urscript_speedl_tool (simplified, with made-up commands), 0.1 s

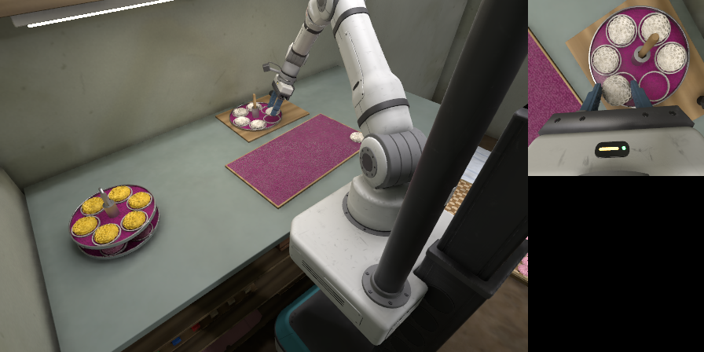R 10 601 1071, -42 91 -8, -19 0 98, 53. Base. Camera 1469, -3 67 74, 100 4 0

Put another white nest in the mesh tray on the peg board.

speedl(in_tool([-0.001, 0.024, 0.031, 0.00, 0.00, 0.00]), a=5)
rq_move(140)
set_base([0.000, 0.000, 0.00])
